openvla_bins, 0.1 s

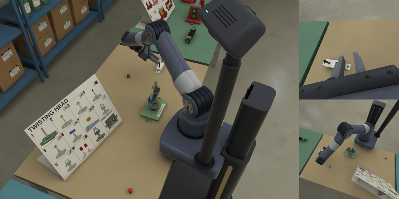R 45 -236 1644, 74 47 49, 1 71 -71, 26. Base. Camera 1152, 0 -69 -73

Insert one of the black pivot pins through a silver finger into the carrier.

130 124 140 127 125 125 59 128 128 128
